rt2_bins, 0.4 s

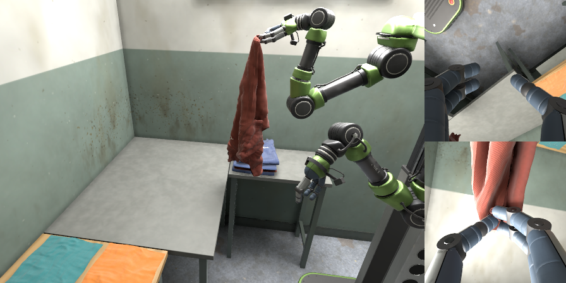R 592 -246 1651, 91 3 -42, -15 96 -24, 0, tips 0 -4 144, 12 5 147, -12 7 146. L 424 237 1212, 17 1 -98, 73 67 14, 40, tips 0 29 145, 12 -28 146, -12 -28 146. Base. Camera 638 955 1760, 12 -88 -46, -99 -14 2

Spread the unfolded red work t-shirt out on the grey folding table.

0 128 128 128 128 128 128 255 128 128 128 128 128 128 128 128 128 128 128 128 128 128 128 174 128 128 128 128 128 128 128 128 128 128 128 128
